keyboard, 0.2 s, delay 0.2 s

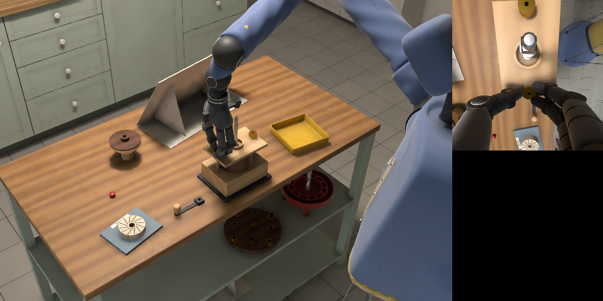R -13 1103 1320, -1 100 0, 55 0 -84, 14, tips 0 -19 176, 15 17 177, -15 17 177. Camera 2122, 1 64 76, 100 -1 0

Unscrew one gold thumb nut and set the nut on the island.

> a1 q21 x14 thumb 0 -1 0 index 0 1 0 middle 0 1 0
